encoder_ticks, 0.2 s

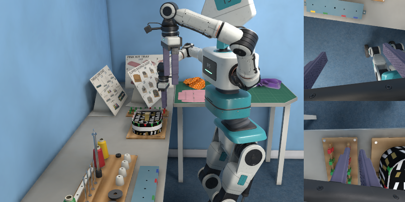R joints 99 86 -112 129 82 -79 -110, 315 -358 79, 0 0 -100, 44 90 0, 21. L joints 150 43 -124 76 -53 111 -153, 430 329 463, 0 0 -100, 0 -100 0, 128. Torso joints 375. Base. Camera 705 1496 790, -15 -93 -34, -98 18 -4
3171,3026,769,3519,2980,1149,794,21,3757,2536,641,2909,1448,3316,307,128,375,0,0,2048

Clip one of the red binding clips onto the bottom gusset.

3155,3047,763,3512,2962,1162,690,21,3757,2536,641,2909,1447,3316,307,128,375,0,0,2048
